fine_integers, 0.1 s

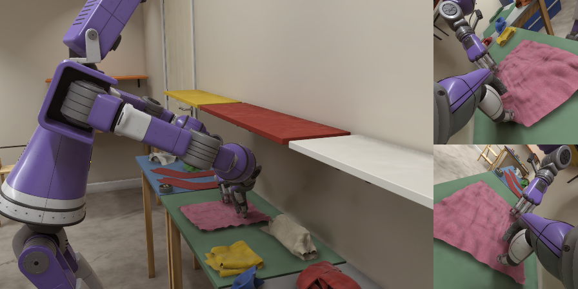R 548 41 38, 15 0 -99, 4 100 1, 34, tips 15 22 125, 21 71 125, 4 71 125, -13 72 122. L 547 208 37, 15 0 -99, 0 100 0, 35, tips 15 -22 124, 21 -72 126, 4 -72 125, -13 -72 121. Base. Camera 17 -1287 605, 31 93 -22, 95 -32 -2
54793,4105,3796,546,29898,36,3401,1473,2221,12473,2102,7103,12536,432,7141,12514,-1271,7171,12172,54680,20751,3740,-49,29919,42,3451,1502,-2202,12415,2122,-7153,12572,406,-7153,12501,-1264,-7208,12144,0,0,0

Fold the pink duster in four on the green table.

55484,3901,3800,742,29538,105,3404,1471,2208,12474,2147,7168,12546,435,7149,12511,-1271,7124,12204,55406,20896,3696,-248,29576,-17,3449,1498,-2214,12416,2038,-7140,12575,409,-7160,12498,-1261,-7231,12142,-13,5,-1
